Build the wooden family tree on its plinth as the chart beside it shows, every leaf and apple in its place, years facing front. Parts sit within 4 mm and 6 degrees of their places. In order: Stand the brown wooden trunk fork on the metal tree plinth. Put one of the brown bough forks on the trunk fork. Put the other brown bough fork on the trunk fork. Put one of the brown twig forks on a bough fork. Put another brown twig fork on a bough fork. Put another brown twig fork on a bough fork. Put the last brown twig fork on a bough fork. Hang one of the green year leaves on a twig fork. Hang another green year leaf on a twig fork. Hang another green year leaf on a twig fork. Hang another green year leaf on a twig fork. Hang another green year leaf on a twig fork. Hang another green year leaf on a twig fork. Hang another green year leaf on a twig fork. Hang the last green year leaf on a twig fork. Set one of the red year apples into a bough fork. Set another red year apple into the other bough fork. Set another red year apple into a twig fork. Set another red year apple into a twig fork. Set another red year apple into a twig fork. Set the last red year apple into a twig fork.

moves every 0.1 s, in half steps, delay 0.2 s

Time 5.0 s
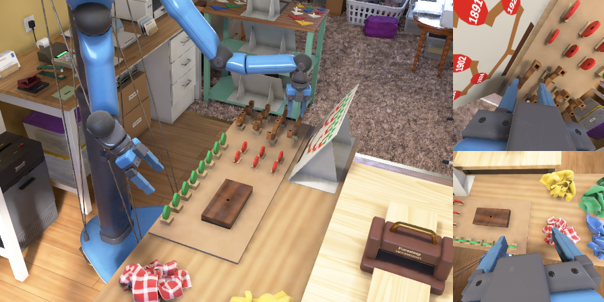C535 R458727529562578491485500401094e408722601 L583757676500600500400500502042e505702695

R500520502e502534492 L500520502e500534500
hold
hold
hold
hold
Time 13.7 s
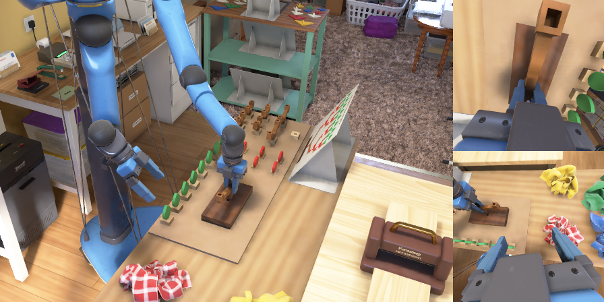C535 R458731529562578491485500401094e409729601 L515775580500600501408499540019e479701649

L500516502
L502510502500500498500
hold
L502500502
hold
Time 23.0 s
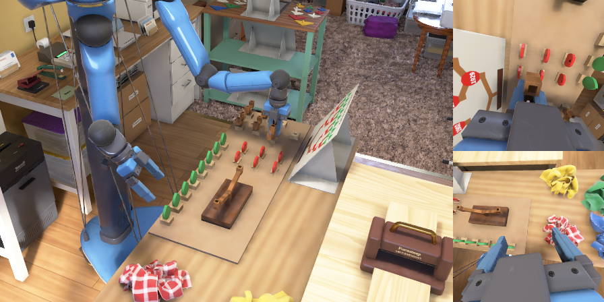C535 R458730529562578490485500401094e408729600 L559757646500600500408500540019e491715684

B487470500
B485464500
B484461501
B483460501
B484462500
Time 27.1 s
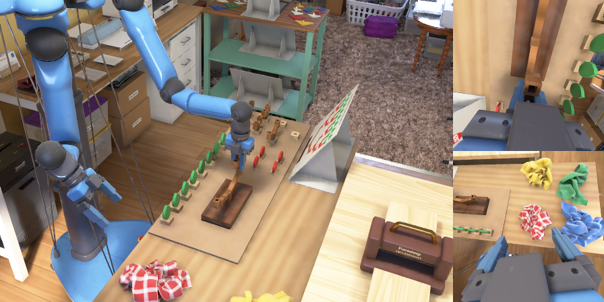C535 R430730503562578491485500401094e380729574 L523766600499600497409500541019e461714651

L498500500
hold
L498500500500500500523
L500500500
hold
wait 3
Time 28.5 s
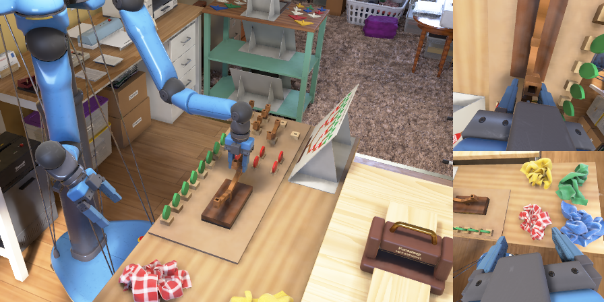C535 R430730503562578491485500401094e380729574 L523764600499600497408500540042e461714651

L515438530500500496500
L532454559498500492500
L543470581496500490500
L545478589494500488500
L547484592496500488500
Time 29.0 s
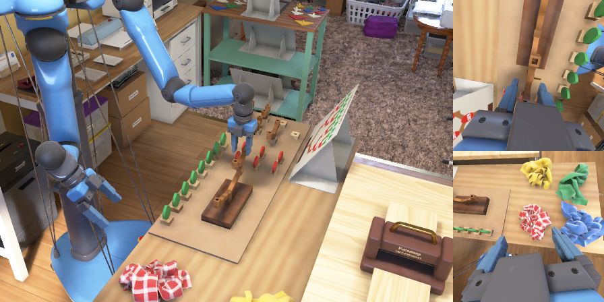C535 R430731502562578491485500401094e380729574 L528749610503600495408505540042e462715656

L547490590498500490500
L547496590498500492500
L545506589500500494500
L545518589
L543528589502500502500
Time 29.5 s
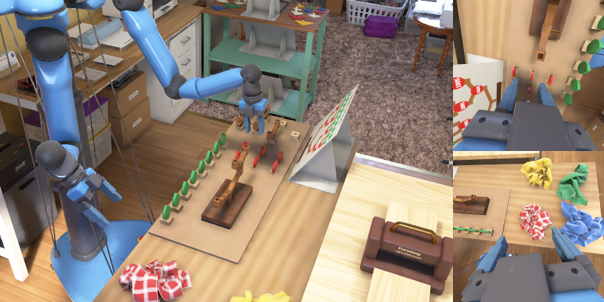C535 R430730503562578491485500401094e380729574 L541746635513599492409515540042e464717667

L541536587504500504500
L539542585506500506500
L537548583506500508500
L535550579506500510500
L534552577508500510500
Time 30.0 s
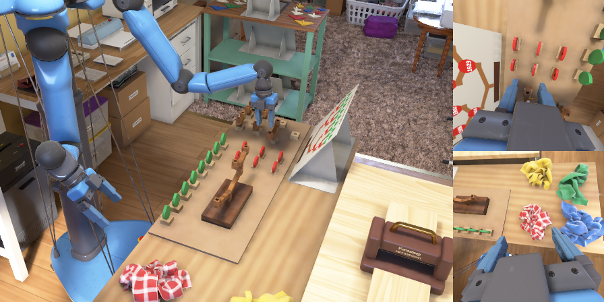C535 R430730503562578491485500401094e380729574 L553756660509599494409510540042e471714675

L532552573508500508500
L524550557504498506500
L515546532
L506532512502500500500
L502512502
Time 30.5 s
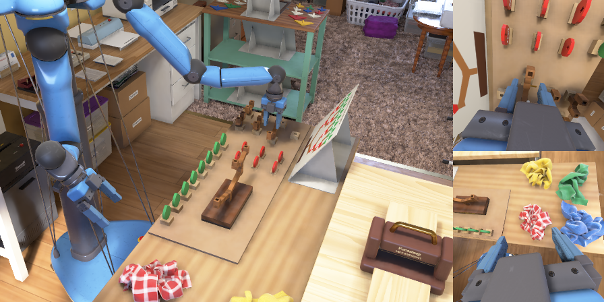C535 R430730503562578491485500401094e380729574 L561770678500600499408501540042e481707681

hold
hold
L498500500
L498512500
L500530502
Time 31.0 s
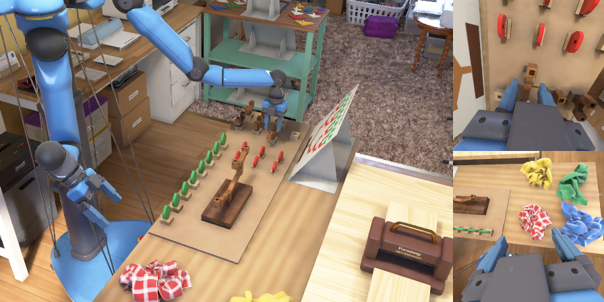C535 R430730503562578491485500401094e380729574 L562773679500600500408500540042e482706680

L500540502
L498546500502500500500
L498544500
L500532500
L502518500
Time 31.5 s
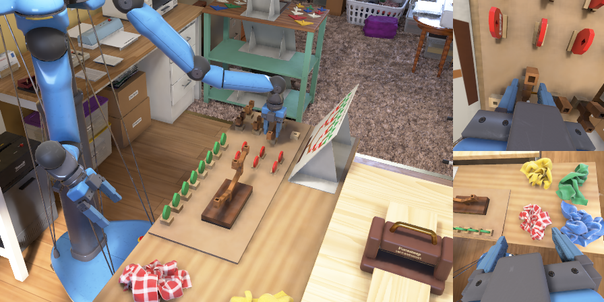C535 R430730503562578491485500401094e380729574 L561783679500600500408499540042e484704680

L500508500
hold
hold
hold
L500498500500500500460
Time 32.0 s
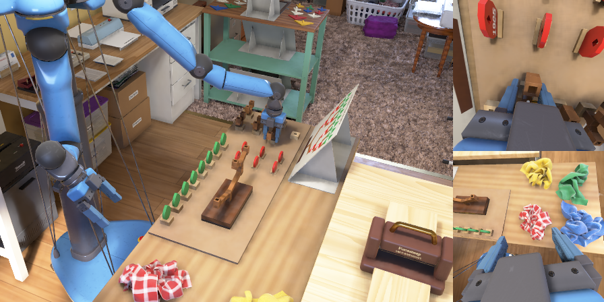C535 R430730503562578491485500401094e380729574 L561787679500600500408500540042e485703680

L500500500500500500460
L500500500500500500460
L500498500500500500465
hold
hold
hold
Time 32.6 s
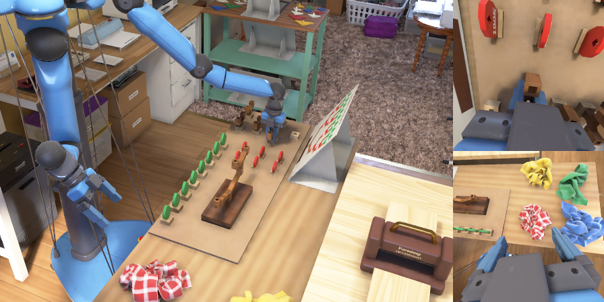C535 R430730503562578491485500401094e380729574 L561787679500600500408500540019e485703680

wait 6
L498498500
hold
hold
L500484500
L500468500
L498460498
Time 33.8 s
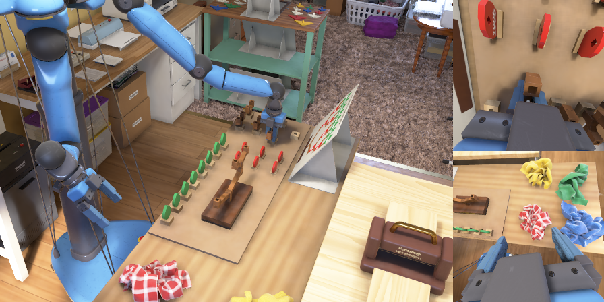C535 R430730503562578491485500401094e380729574 L561785679500600500408500540019e484704680

L496456494
L491450472
L486448446
L480456423
L475466411498500502500
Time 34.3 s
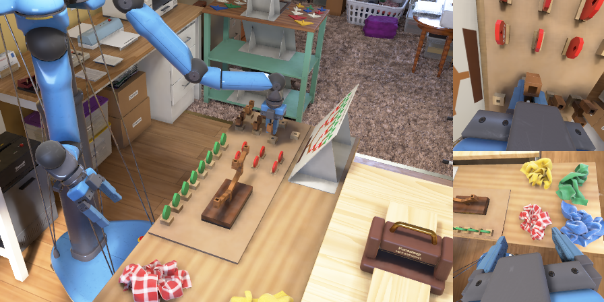C535 R430730503562578491485500401094e380729574 L559772673500600500408500540019e480708678

L473468405
L473468405
L473468407
L473468405
L473470405
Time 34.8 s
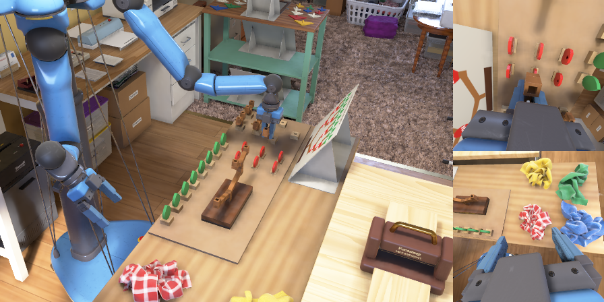C535 R430730503562578491485500401094e380729574 L552763647500600500408500540019e475710667

L471470407498500502500
L469470407
L465474407
L463476407498500500500
L461476409
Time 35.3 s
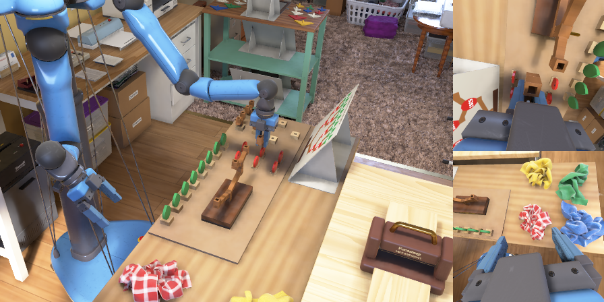C535 R430730503562578491485500401094e380729574 L543755621499600499408499540019e473709656

L459476409
L457478409
L455482411
L453484412498500502500
L449486412
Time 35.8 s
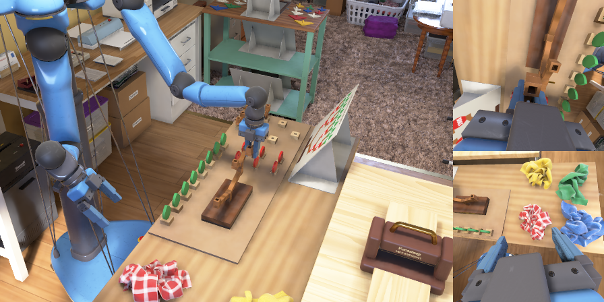C535 R430730503562578491485500401094e380729574 L532749595499600499408500540019e470705644

L449484412
L447486412
L447488414498500500500
L447490414
L447494416
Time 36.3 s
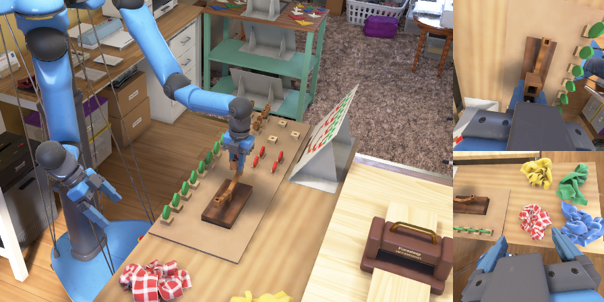C535 R430730503562578491485500401094e380729574 L517745570499600498408500540019e466699631

L452512424498500500500
L462532437
L475540461
L489540484
L498524496
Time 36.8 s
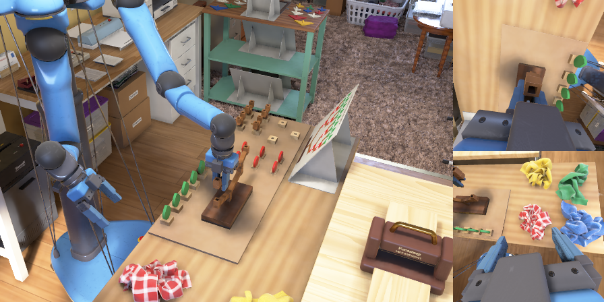C535 R430731502562578491485500401094e380729574 L505752551499600498408500540019e462691620

L502506500
hold
hold
L488508506
L480518511
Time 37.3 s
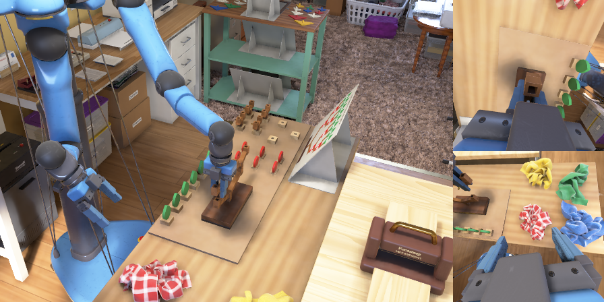C535 R430730503562578491485500401094e380729574 L505754551499600497408500540019e462691619

L484522509
L490520504
L494518500502498500500
L498516498504498498500
L500514496
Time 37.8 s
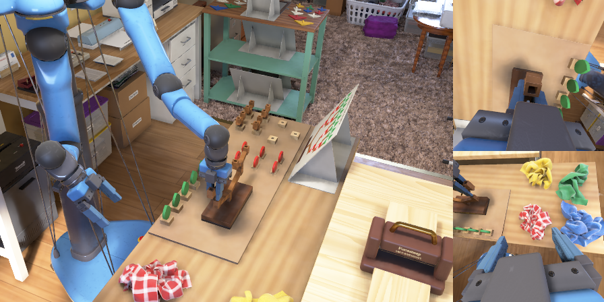C535 R430730503562578491485500401094e380729574 L502759553499600498408500539019e460695621

L498516498502502500500
L498518500502502500500
L500518500
L500510500
hold
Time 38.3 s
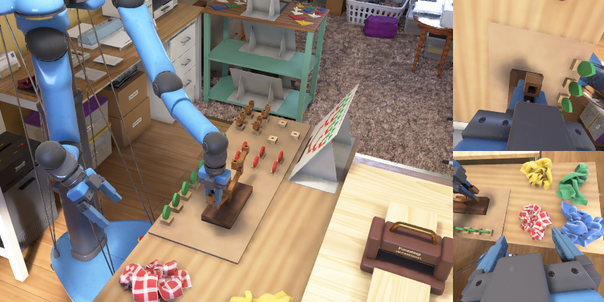C535 R430730503562578491485500401094e380729574 L501765552499600500408499540019e460692619

hold
L500500500500500500523
hold
hold
hold
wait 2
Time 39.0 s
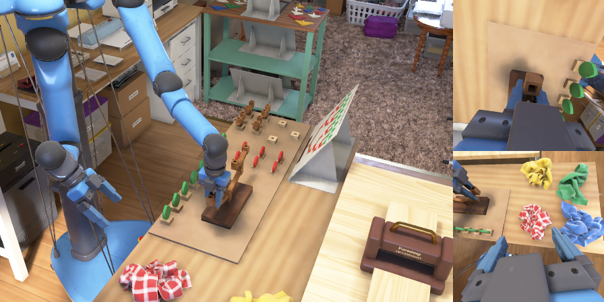C535 R430730503562578491485500401094e380729574 L501765552499600500408500540039e460692619

L500496500
L500476500
L500454502500500500540
L500440508500498500540
L503436522500494500540
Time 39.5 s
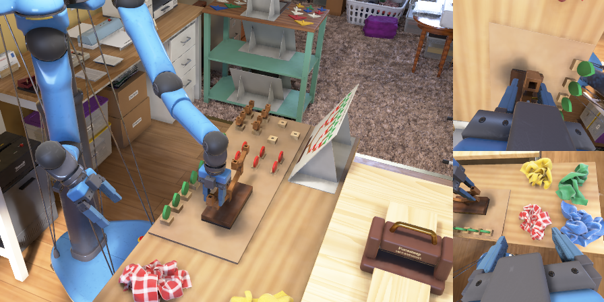C535 R430731503562578491485500401094e380729574 L502759552500600500408500540042e460693620

L512452550496488498540
L517474581494480498500
L519488597492476498500
L521494603492476498500
L521496603492476498500
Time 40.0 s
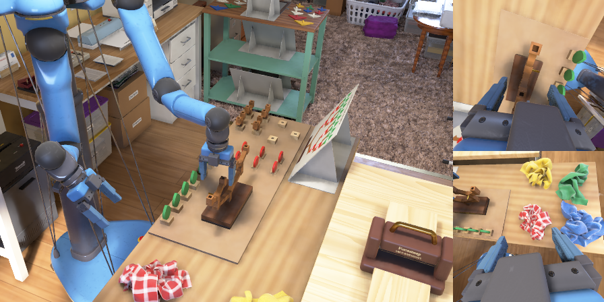C535 R430730503562578491485500401094e380729574 L506748571502600494403504524092e457707634

L521494601492476496500
L521494599494476496500
L523494601494474498500
L523496601492474498500
L523500601492476498500
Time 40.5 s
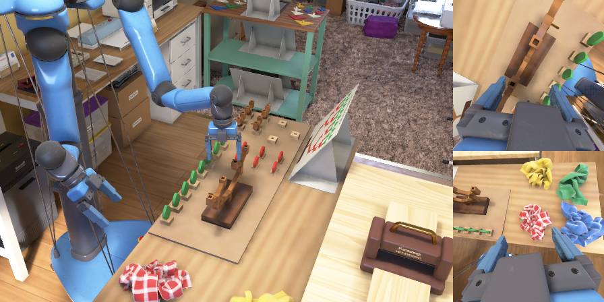C535 R430730503562578491485500401094e380729574 L512746599508599487400508500092e452719653

L523502601492476498500
L521504599492476496500
L521506599494476496500
L521508599494476498500
L521510599492476498500
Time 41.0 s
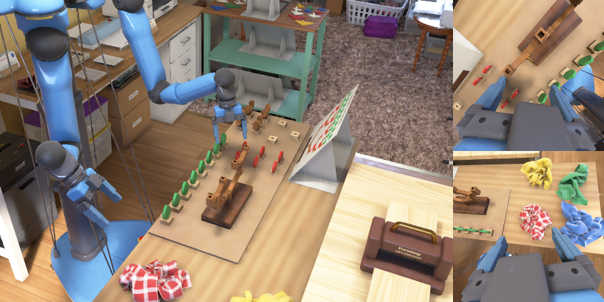C535 R430730503562578491485500401094e380729574 L518747627515597481403510477092e446725668

L523512599492476496500
L523514599492476496500
L523516599494474496500
L521518599494476496500
L521518599492476496500
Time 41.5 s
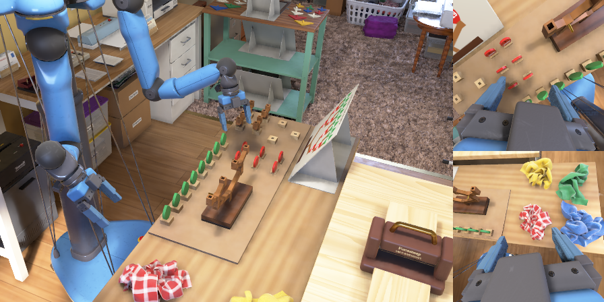C535 R430730503562578491485500401094e380729574 L524750652522595478411510456092e439727678

L521518597492476498500
L521520597494476498500
L523522599494476496500
L523524599492476496500
L521524597492476496500
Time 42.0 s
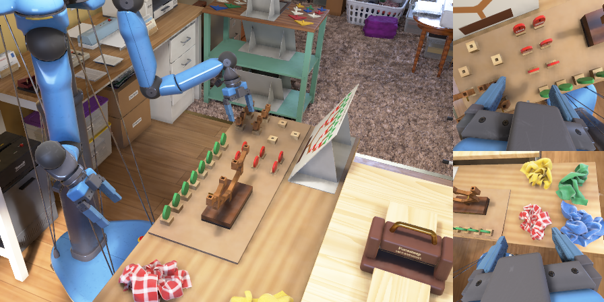C535 R430730503562578491485500401094e380729574 L530756679530593477424508436092e437728683

L521524597494476496500
L523524597494476498500
L523524597492476498500
L521524597492476496500
L521526595494476496500
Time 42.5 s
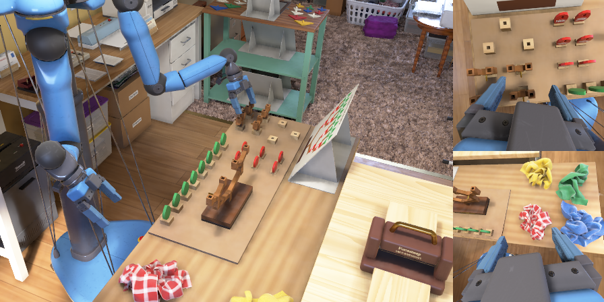C535 R430730503562578491485500401094e380729574 L536764709539589477442504418092e441726690

L519526591494478498500
L517524583494480498500
L514518564496484498500
L511512546498488498500
L505506524
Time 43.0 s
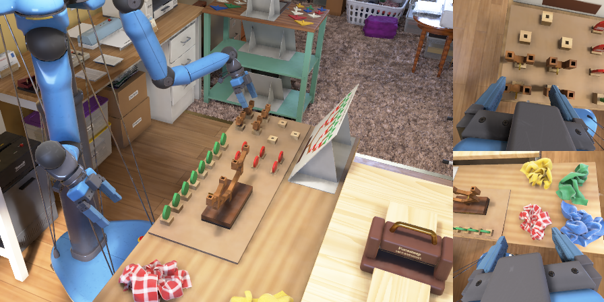C535 R430730503562578491485500401094e380729574 L541770730544587479458500409092e448723698

hold
L500498500
hold
L502502500
L502514500
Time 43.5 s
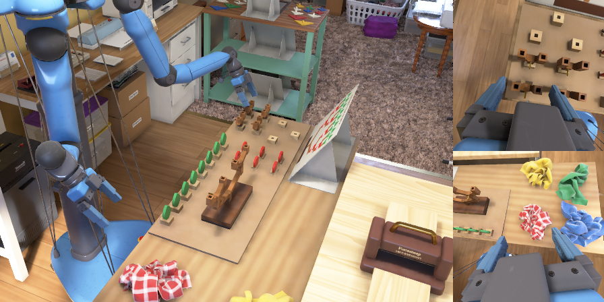C535 R430730503562578491485500401094e380729574 L541771733546587480460500408092e449723700

L502528500
L500538498
L500538498
L500530500
L500520500
